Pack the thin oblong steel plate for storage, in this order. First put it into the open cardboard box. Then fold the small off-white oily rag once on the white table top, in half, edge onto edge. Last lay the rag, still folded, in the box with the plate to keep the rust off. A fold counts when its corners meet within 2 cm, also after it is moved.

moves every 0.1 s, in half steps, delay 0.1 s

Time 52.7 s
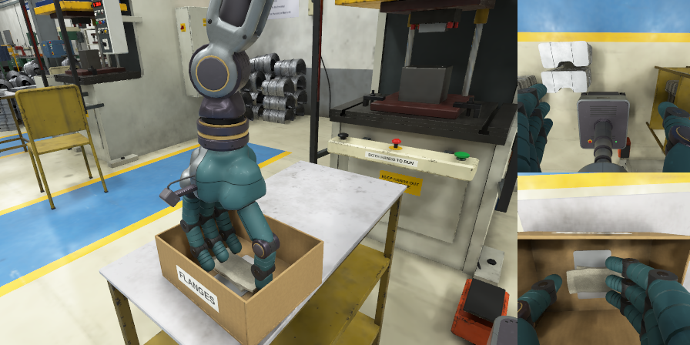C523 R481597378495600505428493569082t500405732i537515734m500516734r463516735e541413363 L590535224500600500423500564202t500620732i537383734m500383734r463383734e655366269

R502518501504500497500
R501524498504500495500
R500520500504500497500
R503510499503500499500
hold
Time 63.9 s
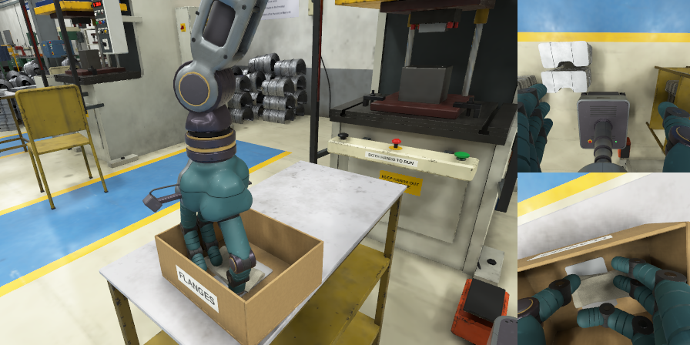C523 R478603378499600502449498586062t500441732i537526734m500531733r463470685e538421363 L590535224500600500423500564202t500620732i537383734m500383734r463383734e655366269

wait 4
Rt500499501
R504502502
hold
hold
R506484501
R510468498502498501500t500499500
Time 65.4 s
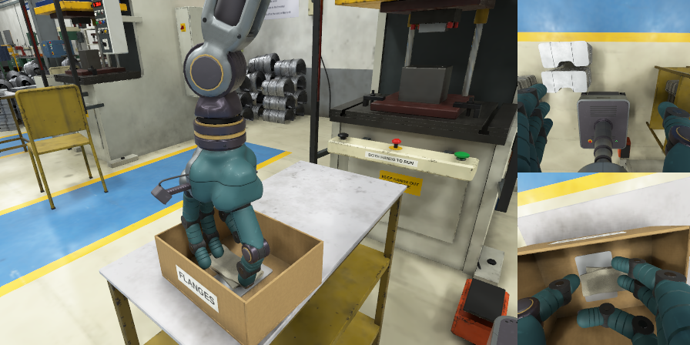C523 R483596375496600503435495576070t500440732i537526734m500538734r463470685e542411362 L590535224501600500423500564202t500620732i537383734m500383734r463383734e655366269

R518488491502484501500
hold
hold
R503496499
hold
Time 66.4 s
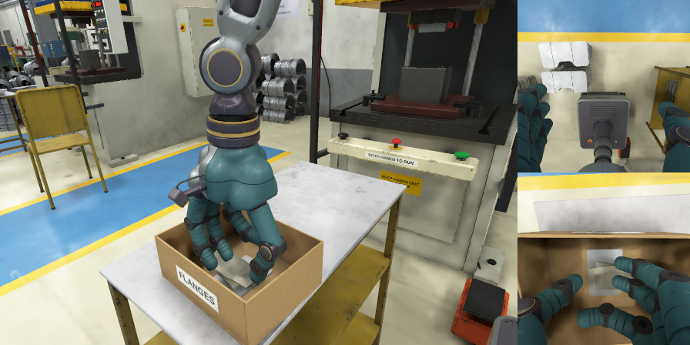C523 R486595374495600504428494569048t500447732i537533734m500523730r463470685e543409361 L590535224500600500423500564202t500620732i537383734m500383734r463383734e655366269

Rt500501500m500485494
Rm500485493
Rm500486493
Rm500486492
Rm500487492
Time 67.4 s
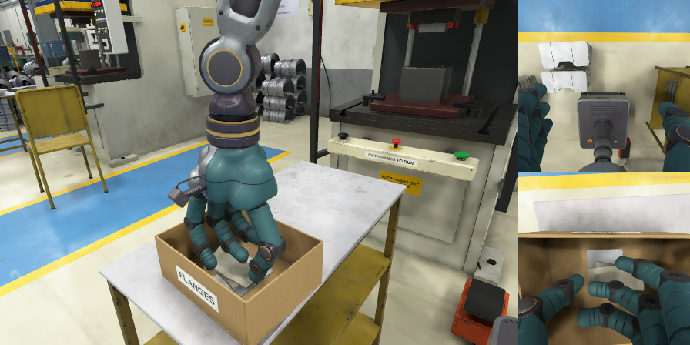C523 R486595374495600504428494569007t500448732i537534734m500483709r463470685e543409361 L590535224500600500423500564202t500620732i537383734m500383734r463383734e655366269

R498524504m500497494
R498532504m500498495
R498530504
R501514503
hold
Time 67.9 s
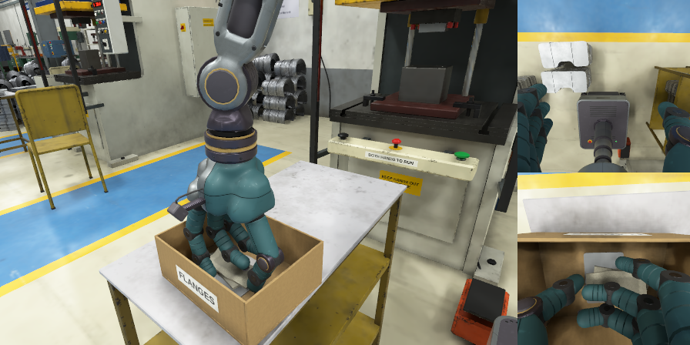C523 R485603375496600504428494569001t500448732i537534734m500477699r463471685e540416362 L590535224500600500423500564202t500620732i537383734m500383734r463383734e655366269

R502494501
hold
hold
hold
Rt500516500
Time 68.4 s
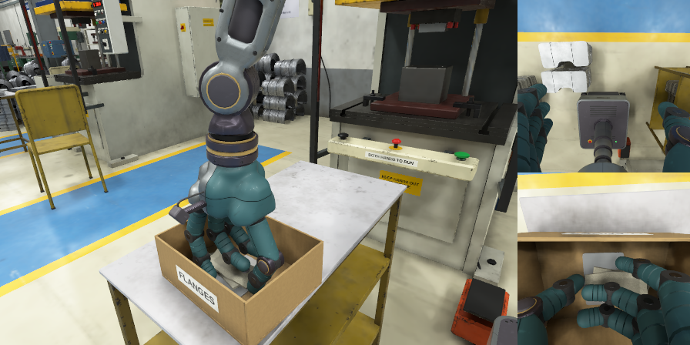C523 R485603375496600504428494569001t500448732i537534734m500477699r463470685e540416362 L590535224500600500423500564202t500620732i537383734m500383734r463383734e655366269

hold
hold
hold
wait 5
Rm500511509
hold
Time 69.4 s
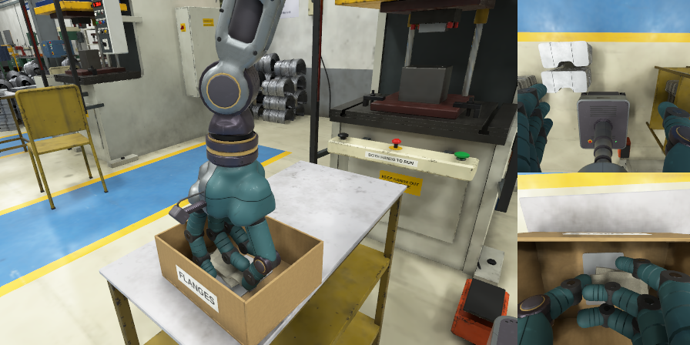C523 R485603375495600504428494569000t500462732i537534734m500478700r463470685e540416362 L590535224500600500423500564202t500620732i537383734m500383734r463383734e655366269

Rm500509509
Rm500505506
Rm500503505
Rm500503505
Rm500503505
Rm500504505
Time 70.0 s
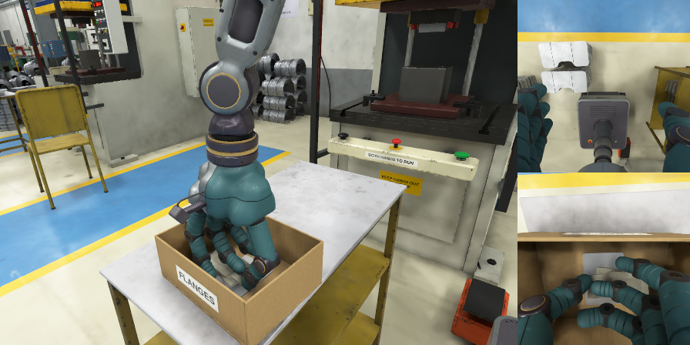C523 R485603375496600504428494569000t500463732i537534734m500491714r463470685e540416362 L590535224500600500423500564202t500620732i537383734m500383734r463383734e655366269

Rm500504505
Rm500504505
Rm500504504
Rm500504504
Rm500504504
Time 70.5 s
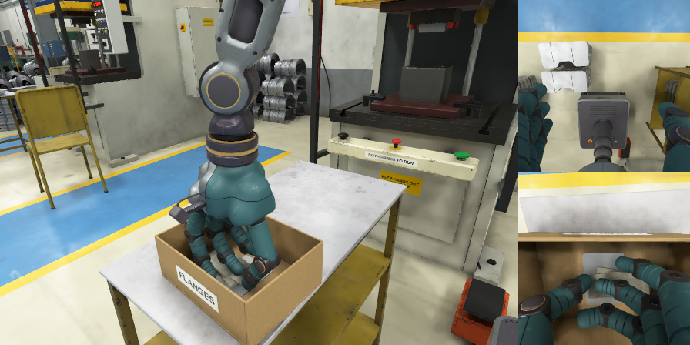C523 R485603375496600504428494569005t500463732i537534734m500497721r463470685e540416362 L590535224500600500423500564202t500620732i537383734m500383734r463383734e655366269

Rm500503504
Rm500503504
R503494499m500503504
R504480497m500503503
R504464495
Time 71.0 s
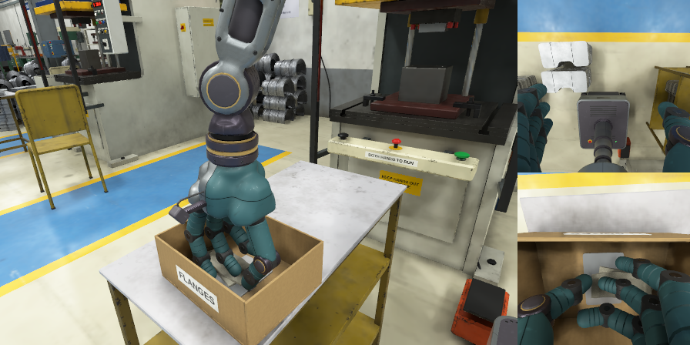C523 R485602374495600504428494569011t500463732i537534734m500503728r463470685e540415362 L590535224500600500423500564202t500620732i537383734m500383734r463383734e655366269

R495462502500512500500
R484474510499524497500
R471482515499530497500
R467486518499530497500
R474488514500524500500
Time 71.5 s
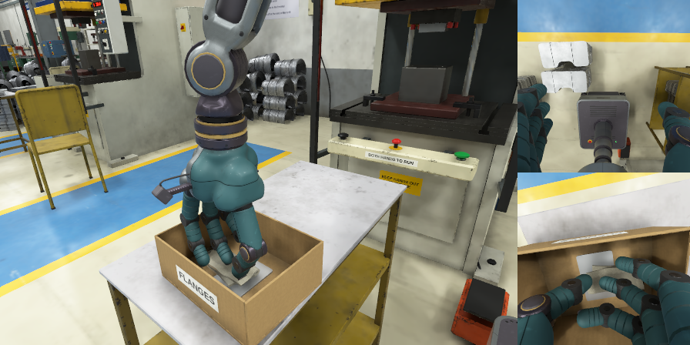C523 R481596376497600504441495581012t500464732i537534734m500504728r463471685e541413360 L590535224500600500423500564202t500620732i537383734m500383734r463383734e655366269

R483490512500516500500
R493492506501508503500
hold
hold
hold
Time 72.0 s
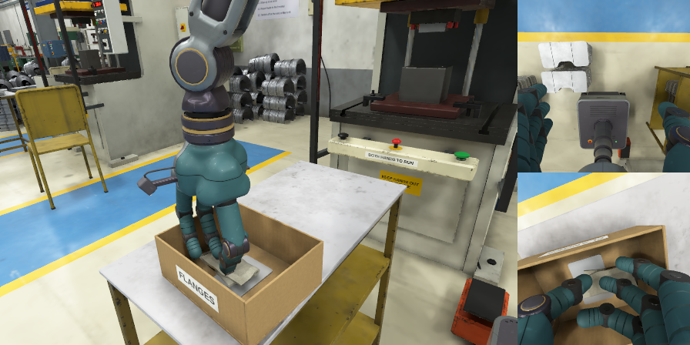C523 R477595378498600504450495586012t500464732i537534734m500504728r463471685e541414360 L590535224500600500423500564202t500620732i537383734m500383734r463383734e655366269

hold
hold
R504496502
hold
R504496502
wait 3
Rt500498500i500493502m500512504
hold
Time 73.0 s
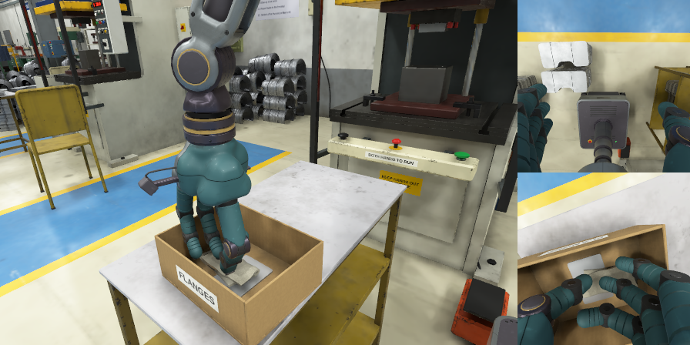C523 R477595379497600505450495586012t500464732i537534734m500504728r463471685e541414360 L590535224500600500423500564202t500620732i537383734m500383734r463383734e655366269

Ri500492501m500512503
Ri500489498m500511502
Rt500499500m500511502
Rm500511502
Ri500497500m500510502
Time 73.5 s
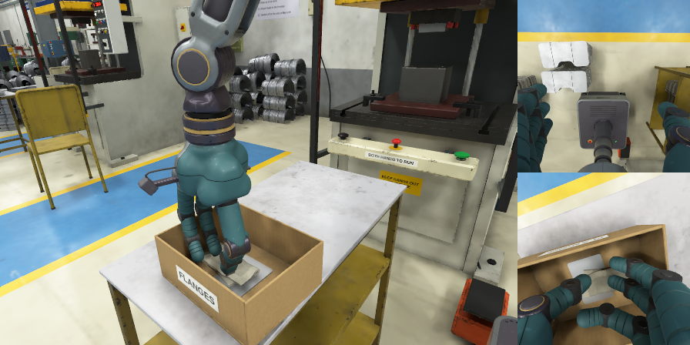C523 R477595379497600505450495586033t500462732i537520735m500523733r463471685e541414360 L590535224500600500423500564202t500620732i537383734m500383734r463383734e655366269

hold
Rm500504500
hold
hold
R502510501
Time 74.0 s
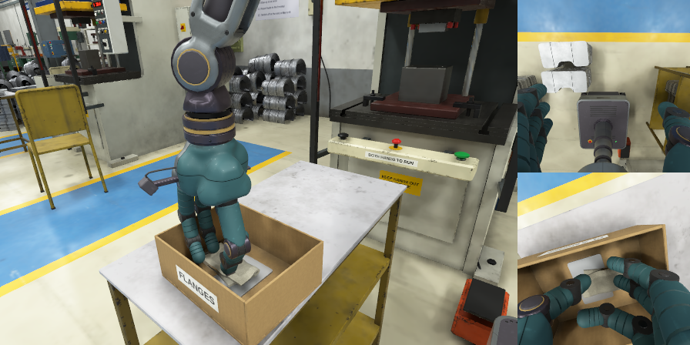C523 R477595379497600505450495586042t500461732i537518735m500531734r463471685e541414360 L590535224500600500423500564202t500620732i537383734m500383734r463383734e655366269

R502524501
R503530499502500501500
R499526497
R501520498
R502516501
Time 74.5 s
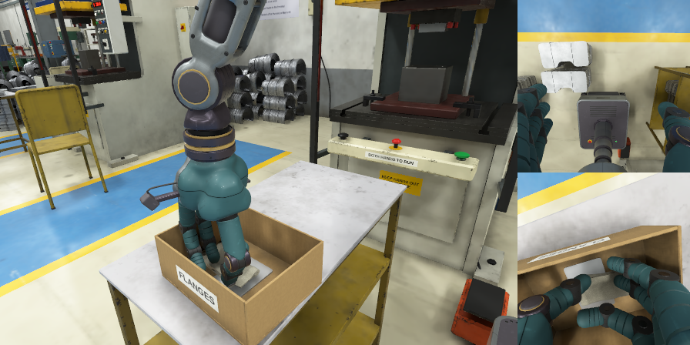C523 R477602378498600505450494586041t500461732i537518735m500531734r463471685e539420359 L590535224500600500423500564202t500620732i537383734m500383734r463383734e655366269

R503512504
hold
hold
R503510504
hold
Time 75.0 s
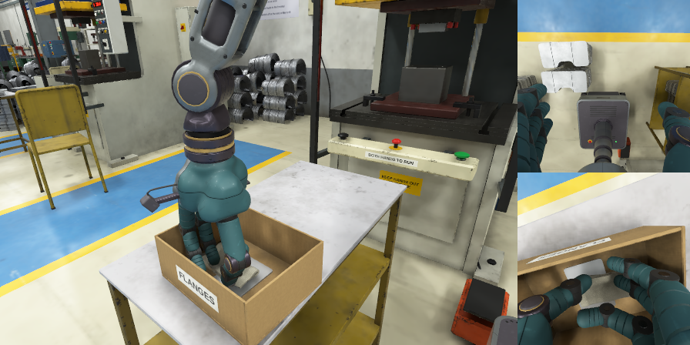C523 R477602378498600504449496586040t500463731i537518735m500531734r463471685e539421360 L590535224500600500423500564202t500620732i537383734m500383734r463383734e655367269

hold
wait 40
R504506502
R504492502
R504480500
R505486494
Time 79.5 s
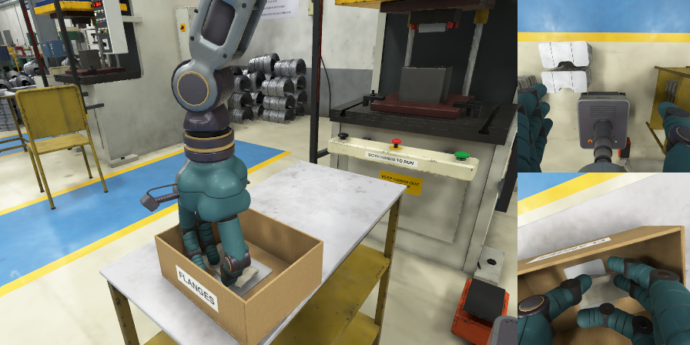C523 R477601378498600504450495586041t500462731i537518735m500531734r463471685e539420360 L590535224500600500423500564202t500620732i537383734m500383734r463383734e655367269

R505498489
R504512491
R502518496502500501500
R503512499
hold
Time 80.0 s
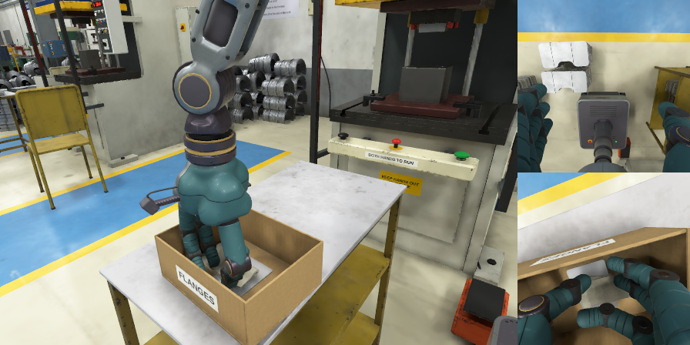C523 R477602377497600505450494586041t500462731i537518735m500531734r463471685e539421358 L590535224500600500423500564202t500620732i537383734m500383734r463383734e655366269

hold
R503508504500500500500t500498502
R503508504498500499500
Rt500497502
Rt500496502
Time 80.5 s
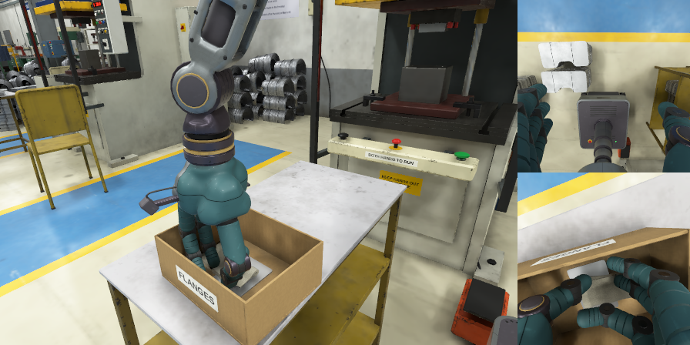C523 R477603377499600503450497586040t500463732i537518735m500531734r463471685e539422360 L590535224500600500423500564202t500620732i537383734m500383734r463383734e655367269

hold
Rt500495502
R504508500t500495501m500511500
hold
Rt500494501m500511501
Rt500494501m500507501
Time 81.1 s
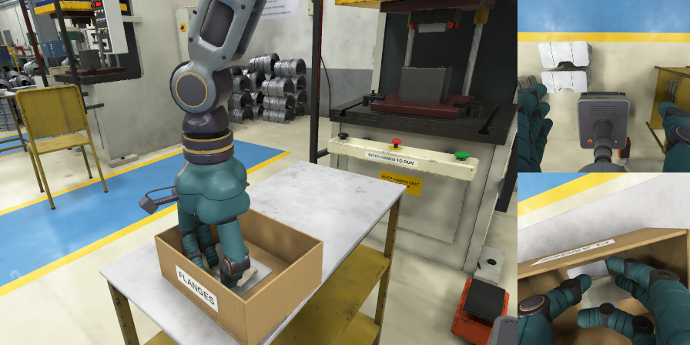C523 R477603377499600503449497586047t500462732i537518735m500538734r463471685e539422360 L590535224500600500423500564202t500620732i537383734m500383734r463383734e655367269

hold
Rt500495501
hold
Rt500497502
hold
Rt500498503
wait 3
R505490503t500496501
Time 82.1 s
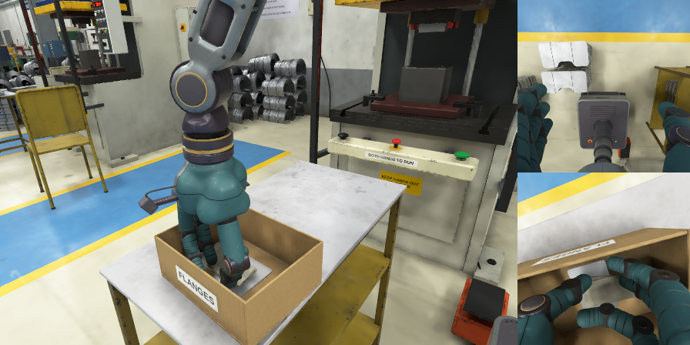C523 R477602376499600503449497586051t500463732i537518735m500542734r463471685e539422360 L590535224500600500423500564202t500620732i537383734m500383734r463383734e655367269

R508472502504498502500t500495500
R513464500503488504500t500497499
R518464500503478504500t500500499
R525474498504472502500t500502499m500501500
R526482497505470503500
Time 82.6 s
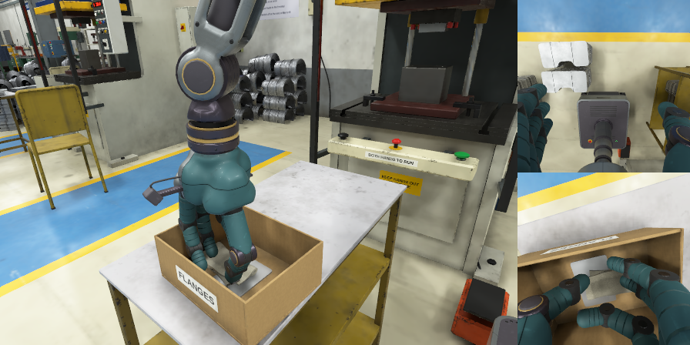C523 R480597377496600504440494580056t500459732i537518735m500543735r463471685e541413360 L590534224501600500423500564202t500620732i537383734m500383734r463383734e655366269

R521488497504476502500
R516490499502484501500
R509492500500492500500t500501500
R504496500
R502496501501500498500
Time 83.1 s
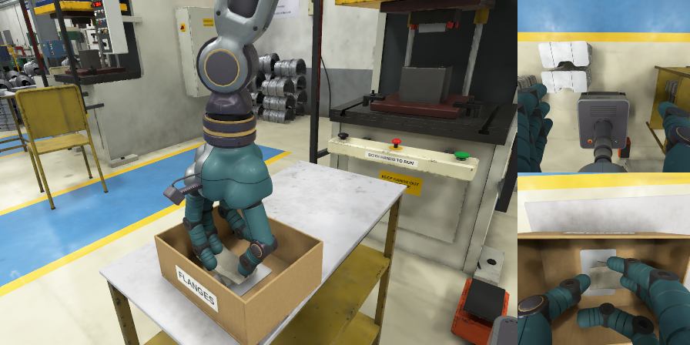C523 R483595376493600506428491569055t500460732i537518735m500544735r463471685e542409360 L590535224501600500423500564202t500620732i537383734m500383734r463383734e655366269

hold
R502496501
Rt500490500i500507499m500491501
Rm500493502
Ri500508499m500493502
